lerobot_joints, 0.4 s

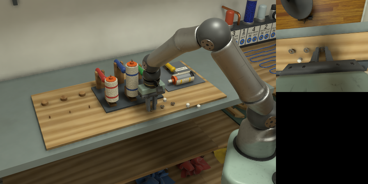R joints -32 31 -50 115 32 49 9, 489 -65 32, 0 -1 -100, 71 71 0, 19. Torso joints 466. Base. Camera 144 995 825, 30 -79 -54, -94 -35 -1
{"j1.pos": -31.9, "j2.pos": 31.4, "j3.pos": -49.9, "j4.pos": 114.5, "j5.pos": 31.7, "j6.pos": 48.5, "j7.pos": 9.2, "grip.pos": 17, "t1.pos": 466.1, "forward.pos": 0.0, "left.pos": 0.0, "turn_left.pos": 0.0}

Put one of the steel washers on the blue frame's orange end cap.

{"j1.pos": -34.9, "j2.pos": 29.1, "j3.pos": -53.8, "j4.pos": 112.9, "j5.pos": 29.2, "j6.pos": 52.6, "j7.pos": 11.1, "grip.pos": 10, "t1.pos": 466.6, "forward.pos": 0.0, "left.pos": 0.0, "turn_left.pos": 0.0}
